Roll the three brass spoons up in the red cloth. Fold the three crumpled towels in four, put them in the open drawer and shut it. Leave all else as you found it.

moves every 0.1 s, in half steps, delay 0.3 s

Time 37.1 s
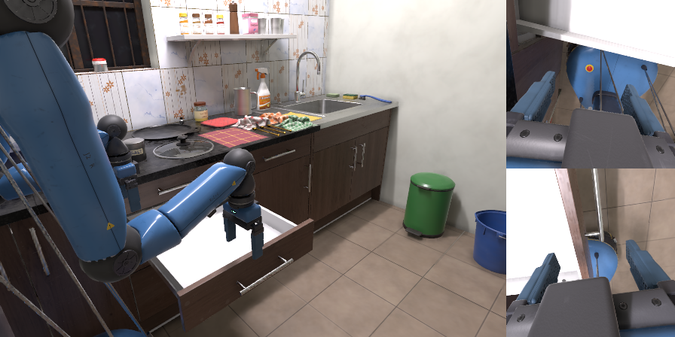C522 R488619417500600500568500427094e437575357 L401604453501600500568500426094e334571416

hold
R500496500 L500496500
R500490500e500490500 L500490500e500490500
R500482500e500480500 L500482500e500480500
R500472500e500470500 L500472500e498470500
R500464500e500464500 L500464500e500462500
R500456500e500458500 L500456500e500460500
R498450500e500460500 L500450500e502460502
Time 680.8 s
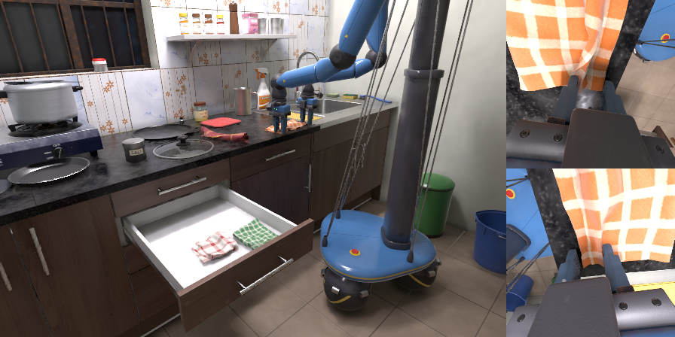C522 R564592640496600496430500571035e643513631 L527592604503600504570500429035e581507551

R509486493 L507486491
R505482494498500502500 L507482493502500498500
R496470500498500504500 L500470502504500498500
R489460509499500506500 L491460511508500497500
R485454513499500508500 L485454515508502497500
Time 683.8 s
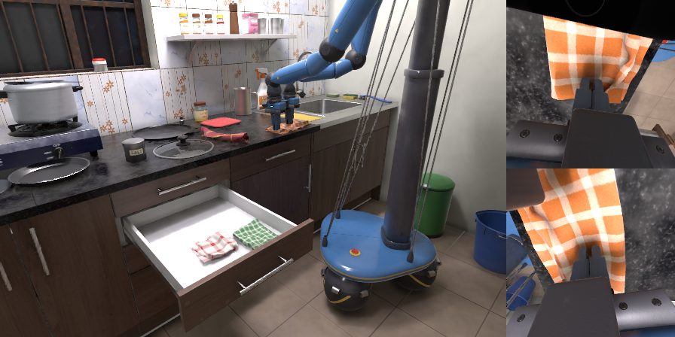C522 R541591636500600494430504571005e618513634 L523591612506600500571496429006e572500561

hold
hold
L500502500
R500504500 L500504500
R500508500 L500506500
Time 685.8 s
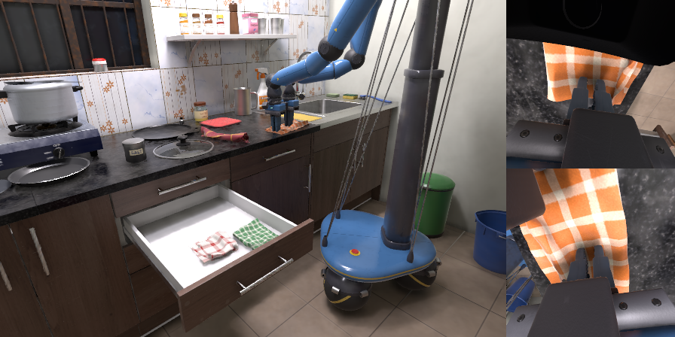C522 R541593636500600495430504571012e618513634 L523593612505600500571497429012e572500562

hold
L500500500
hold
R500504500
hold
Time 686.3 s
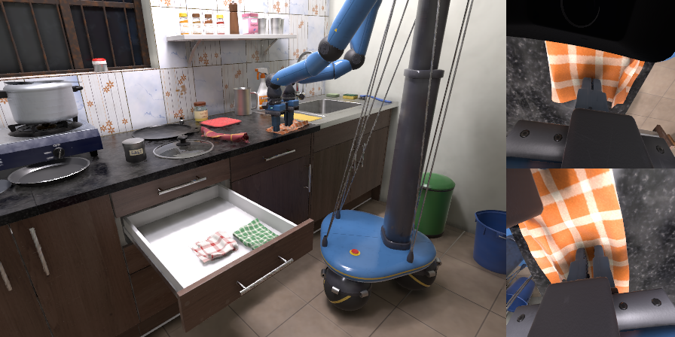C522 R541593636500600495430504571012e618513634 L523593612505600501571497429001e572500561

R500502500 L500498500
hold
hold
hold
R500504500
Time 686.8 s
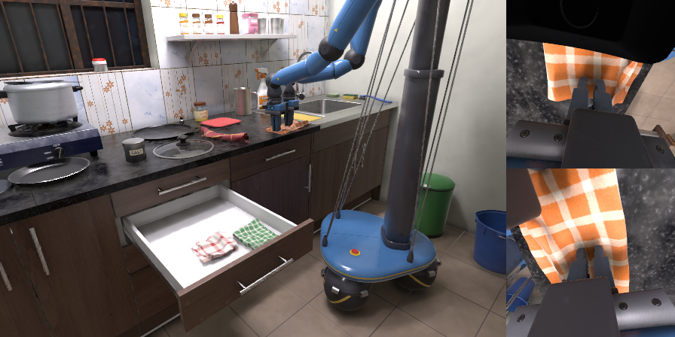C522 R541593636500600495430504571012e618513634 L523592612505600500571496429012e572500561

hold
hold
R500502500
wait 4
R500504500
hold
hold
R500502500
hold
hold
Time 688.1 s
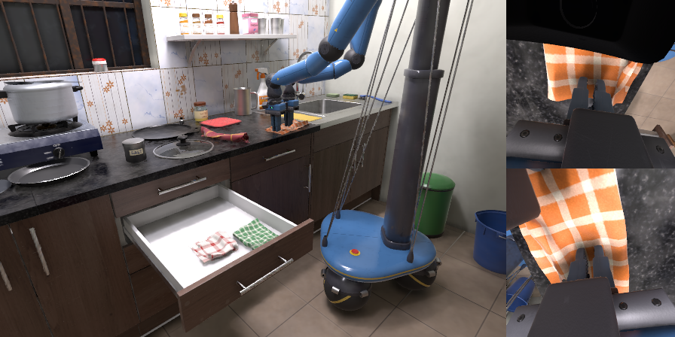C522 R540593636500600495430504571012e617513634 L523592612505600500571496429012e572500561

hold
R502504500
hold
hold
R500502500
hold
hold
R500504500
hold
R502502500
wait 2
R500504500
L500500500
hold
R500502500
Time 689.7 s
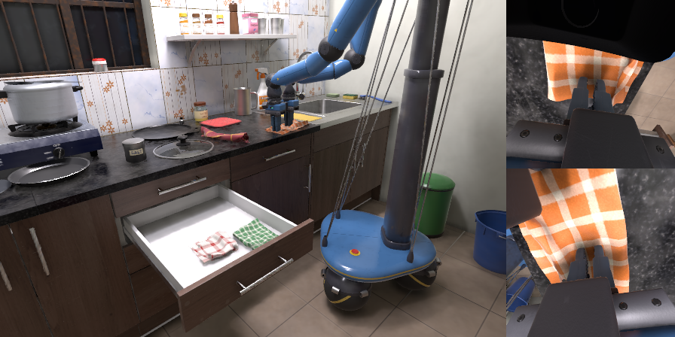C522 R541593636500600495430504571012e618513634 L523592612506600500571496429012e572500561

hold
R502502500500500500508 L500500500500500500506
R504504498 L502500498
R505502494500500500515 L506500495500500500512
R507502493 L506500495
